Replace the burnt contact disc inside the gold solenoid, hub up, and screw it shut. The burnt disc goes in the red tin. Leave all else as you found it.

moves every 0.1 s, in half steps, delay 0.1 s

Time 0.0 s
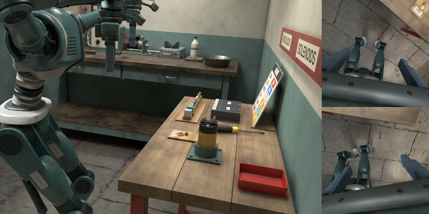C517 R463542480500600499511500401110e418497421 L473530552500600500510499401110e460494624

hold
B502498497
B508494487
B516487474
B523480462
B530473451
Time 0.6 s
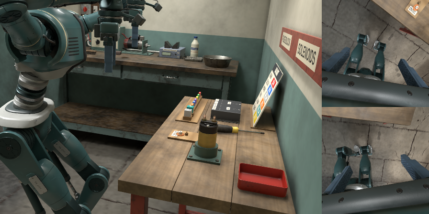C517 R464541473500600499506499400110e416497418 L477530545500600499505499400110e466494619

B535469441
B540464433
B542462430
B543460427
B543460426
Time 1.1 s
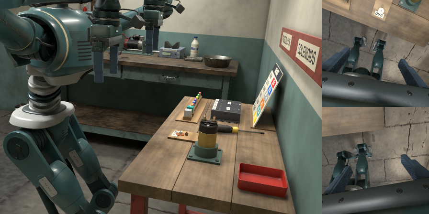C517 R466542440500600500483500401110e407497399 L495530507500600499483499402110e499494585

B541462430
B538465435
B533470443
B528475452
B522481464
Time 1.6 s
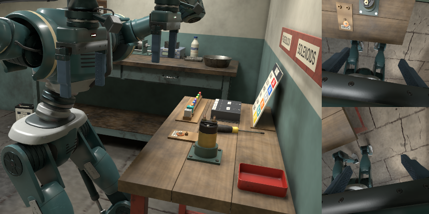C517 R459542407499600500461500408110e392497380 L503530465500600500460500408110e525494538

B514488477
B506495489
hold
hold
hold
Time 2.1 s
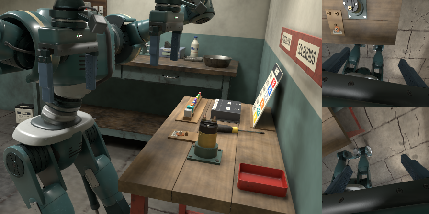C517 R456541399500600500456500410110e386497375 L503530455500600500455500411110e531494522

hold
hold
hold
L514506515500498500460e505494522
L532514531500494500460e509490547
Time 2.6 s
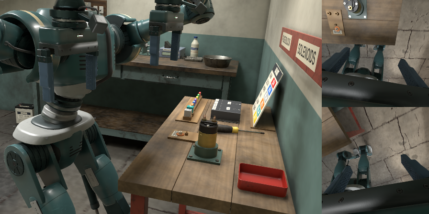C517 R456542399499600500456500410110e386497375 L503530455500600499455499411110e531494522

L554524553500490500460e519504571
L571534572500488500460e524522587
L582538581500486500462
L588540588501484502500
L589540589501484502500
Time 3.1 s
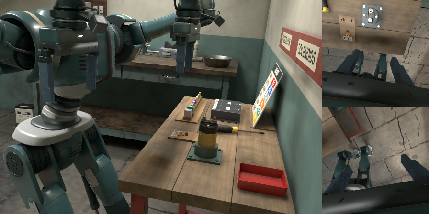C517 R456542399499600500456500410110e386497375 L520538471500600499464499407066e536497541

L589542589502484499500
L589542589502484499500e494534593
L589542589502484499500e487528588
L588540588502486499500
L590540588502484499500
